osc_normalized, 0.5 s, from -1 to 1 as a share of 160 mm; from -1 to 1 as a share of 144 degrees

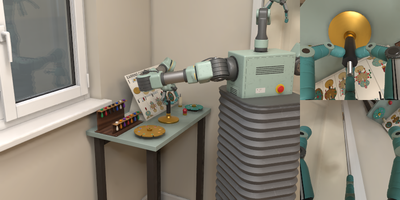R 206 -160 616, 42 0 -91, 65 70 30, 142, tips 0 -82 147, 71 41 147, -71 41 147. L 425 349 102, 0 0 -100, -61 79 0, 21, tips 0 18 131, 17 -8 131, -15 -8 131. Base. Camera -1546 959 729, 93 -23 -28, -25 -97 -2

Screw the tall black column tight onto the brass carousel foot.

[0.000, 0.000, 0.000, 0.000, 0.000, 0.000, -1.00, 0.000, 0.000, 0.000, 0.000, 0.000, 0.000, 0.000, 0.000, 0.000, 0.002, 0.000, -0.001, -0.001, 0.000, -0.432, 0.92, 0.000, 0.000, 0.000, 0.000, 0.000, 0.000, 0.000, 0.000, 0.000, 0.000, 0.000, 0.000]
